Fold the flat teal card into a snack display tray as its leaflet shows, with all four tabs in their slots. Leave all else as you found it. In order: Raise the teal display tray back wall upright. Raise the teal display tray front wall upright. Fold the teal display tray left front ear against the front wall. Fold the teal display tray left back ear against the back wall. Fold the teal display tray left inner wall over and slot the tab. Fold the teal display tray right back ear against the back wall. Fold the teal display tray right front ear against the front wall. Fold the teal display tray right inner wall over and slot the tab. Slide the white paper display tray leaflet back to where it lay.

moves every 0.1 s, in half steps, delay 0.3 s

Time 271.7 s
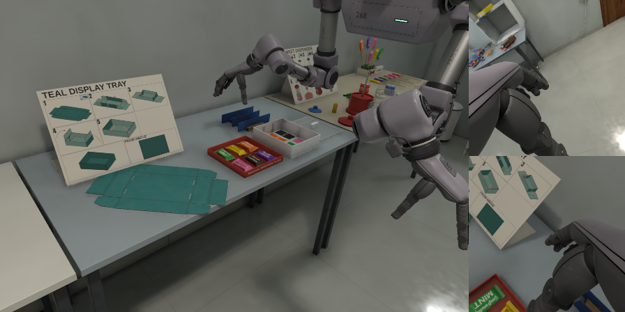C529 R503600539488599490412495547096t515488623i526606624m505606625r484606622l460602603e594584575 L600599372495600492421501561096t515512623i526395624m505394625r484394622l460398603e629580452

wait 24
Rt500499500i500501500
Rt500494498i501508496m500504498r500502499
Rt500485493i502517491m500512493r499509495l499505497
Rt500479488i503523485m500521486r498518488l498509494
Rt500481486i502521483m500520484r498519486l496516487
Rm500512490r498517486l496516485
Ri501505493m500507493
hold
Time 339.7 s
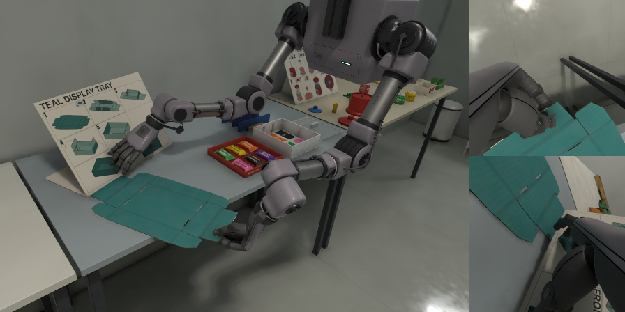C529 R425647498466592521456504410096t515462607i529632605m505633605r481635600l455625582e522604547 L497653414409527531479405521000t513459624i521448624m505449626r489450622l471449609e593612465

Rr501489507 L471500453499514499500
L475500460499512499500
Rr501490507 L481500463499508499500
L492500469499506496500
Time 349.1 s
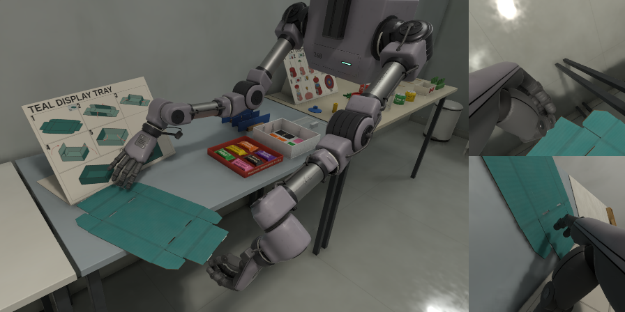C529 R429648480463592513479506402096t515462607i529632605m505633605r481633602l455625582e518596537 L497651390422529556490407535003t515459622i522441625m505442625r488443621l470445610e575579435

L495474521480532508500t500513501i501489500m500489500r499489500l498488500
L494472520480530508500t500512501i501489500m500489500r499488500l498489500
L493474521481530510500t500512500i501489500m500489500r499488500l497487500
L492474524481530510500t500512500i501490500m500490500r499488500l498488500
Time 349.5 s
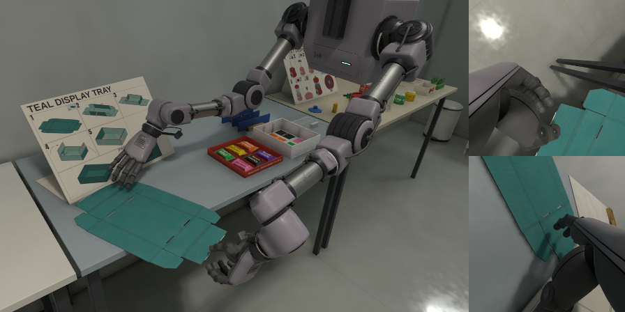C529 R429648480463592513479506402096t515462607i529632605m505633605r481633602l455625582e518596537 L497647395435535568505413549034t515477624i523427625m505428625r487430621l467430610e578585438

L491472525481530510500t500509500i501493500m500492500l499494500
L491474525483530508500l499496499
L491472525481530510500r500498500
L491472525481530510500l500498500
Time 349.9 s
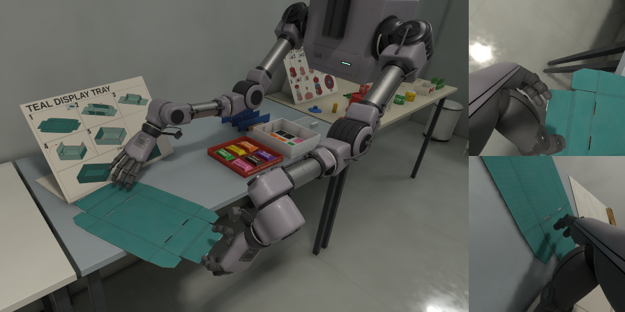C529 R428648480463592513478506403096t515462607i529632605m505633605r481633602l455625582e518596537 L496642400449541575523422558062t515491624i524414625m505415625r486415621l464414610e579589441

L491476525481530510500
L490478527481530510500
L487482529481532510500
L484488532483530508500l500499500
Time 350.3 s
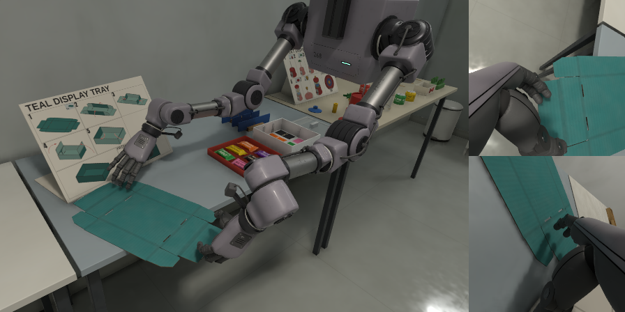C529 R429648480463592513478506403096t515462607i529632605m505633605r481633602l455625582e518596537 L494637405463550579541433561065t515493624i524413625m505413625r486413621l463412609e578591444

L482488534481530510500
L484490532481530510500
L487492532481530510500
L485490531481530510500
